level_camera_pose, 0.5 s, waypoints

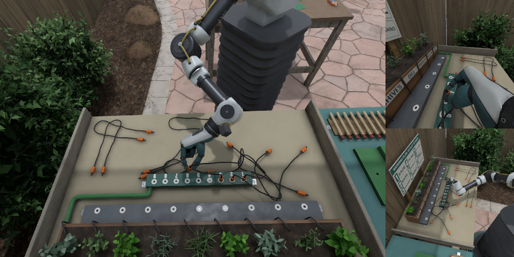R -36 627 274, -13 80 -59, -99 -9 11, 3, tips 14 34 124, 16 59 126, 6 45 65, -10 42 58, -21 41 53. Base. Camera 758, -4 83 56, 100 4 0
R491657318487580441401491511003t500500500i500500500m500500500r500500500l500500500 B500500500

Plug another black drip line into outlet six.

R488670316488574434402500518000t504512497i502489497m500500499l500501499
